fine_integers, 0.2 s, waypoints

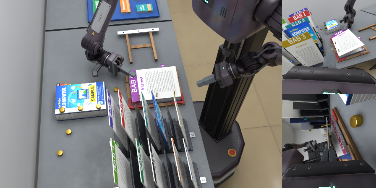R 329 -203 69, -38 91 -13, -10 -18 -98, 3. L 183 55 173, 75 -43 -51, -63 -69 -36, 0. Base. Camera 852 582 1252, -34 -47 -82, -81 58 0
32892,-20266,6944,-17118,-2008,4132,264,18316,5472,17266,23903,-12231,15365,0,0,0,0

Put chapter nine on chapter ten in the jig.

32891,-20106,6312,-17521,-1745,4418,0,18334,5476,17261,23902,-12231,15366,0,-8,7,-1
